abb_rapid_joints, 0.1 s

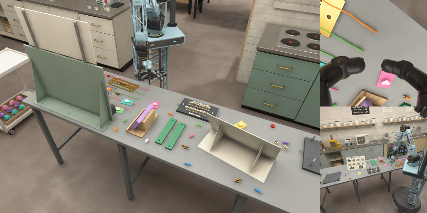R joints 37 27 8 142 2 8 -106, 428 -185 119, 8 3 -100, 26 96 5, 25, tips 0 -26 158, 30 121 161, 0 22 160, -30 124 158. Torso joints 633. Base. Camera 1905 -543 1192, -71 23 -66, 31 95 -1
MoveAbsJ [36.5,27.2,7.9,141.8,1.6,8.3,-106.0], vmax, fine, tool0;
g_MoveTo 24.7;
Set_thumb [0.0,-25.5,158.2];
Set_index [30.3,120.7,160.5];
Set_middle [0.0,22.4,160.2];
Set_ring [-30.3,124.2,157.5];
Set_torso [633.0];
Set_base [0.0,0.0,0.0];

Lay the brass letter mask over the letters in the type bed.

MoveAbsJ [45.0,27.6,10.7,141.8,-5.8,10.2,-116.2], vmax, fine, tool0;
g_MoveTo 23.8;
Set_thumb [0.0,-24.6,158.1];
Set_index [30.3,125.9,155.9];
Set_middle [0.0,22.4,160.5];
Set_ring [-30.3,125.6,156.9];
Set_base [0.0,-0.1,0.0];
